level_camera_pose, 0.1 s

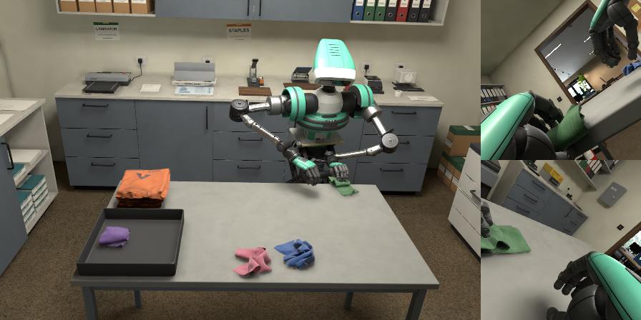R 378 953 1736, 27 94 -22, 73 -35 -58, 26, tips 15 27 124, 21 67 125, 4 67 125, -13 68 121, -27 70 110. L 533 1005 1839, 7 58 -81, -5 81 58, 34, tips 15 -26 124, 21 -74 126, 4 -75 125, -13 -71 122, -28 -72 109. Base. Camera 1012, 1 44 90, 100 -3 0
R595738684527594478573465442026t500500500i500500500m500500500r500500500l500500500 L633751710507558419495581558034t500500500i500500500m500500500r500500500l500500500 B500500500

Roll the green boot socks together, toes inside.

R595738684527594478573465442025i500499500 L633751710506558418495582557026t500497500i500505500m500508500r500506500l500505500
